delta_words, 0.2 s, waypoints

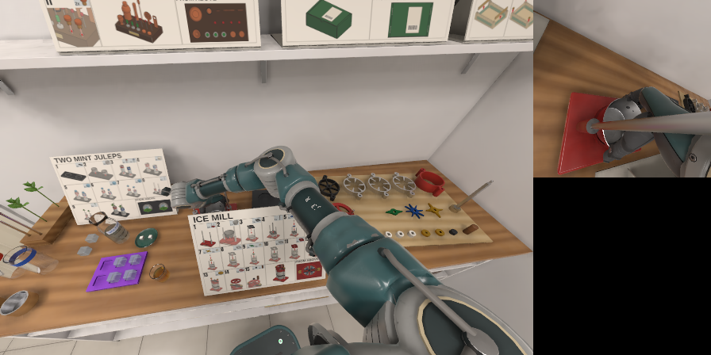R -227 641 416, 4 99 -13, 33 11 94, 96, tips 15 -14 122, 21 105 125, 4 94 126, -12 92 121, -28 106 100. Base. Head -23 46. Camera 709, 0 72 69, 100 0 0

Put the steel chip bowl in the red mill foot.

R right 0 tipaway 0 close 13t501526504i499491503m500492500r500500500l500500500 B500500500 E501500
